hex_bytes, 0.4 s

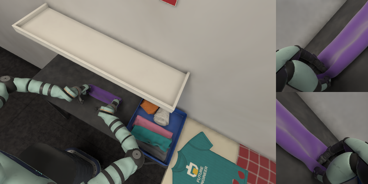R -43 964 374, 5 99 10, 46 -11 88, 4, tips 14 36 100, 17 49 103, 4 56 103. L -243 963 467, 5 99 10, -46 11 -88, 6, tips 14 -35 100, 17 -51 103, 3 -55 104. Base. Camera 1776, 10 89 45, 99 -12 0

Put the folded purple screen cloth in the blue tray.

8068318027BB800801FFF7FE8347F98027CB7F58007C58038067CF8098467F8802FFF8057E07FB8018307F4800834800800800800
